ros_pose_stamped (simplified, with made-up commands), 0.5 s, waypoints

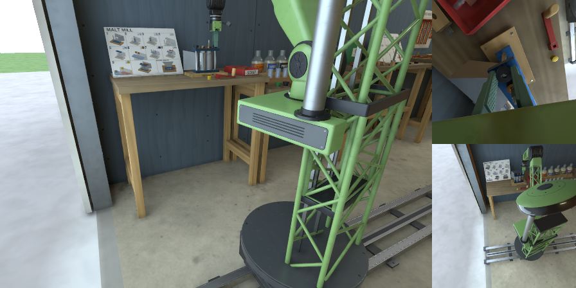R 863 -245 962, 0 0 -100, -89 45 0, 27. Base. Camera -367 773 1018, 70 -59 -40, -64 -77 1
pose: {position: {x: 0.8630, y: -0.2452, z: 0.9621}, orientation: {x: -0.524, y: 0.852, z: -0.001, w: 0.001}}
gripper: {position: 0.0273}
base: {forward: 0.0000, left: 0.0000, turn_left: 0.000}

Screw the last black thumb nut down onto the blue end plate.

pose: {position: {x: 0.8630, y: -0.2452, z: 0.9621}, orientation: {x: -0.517, y: 0.856, z: -0.001, w: 0.001}}
gripper: {position: 0.0420}
base: {forward: 0.0001, left: 0.0002, turn_left: 0.000}
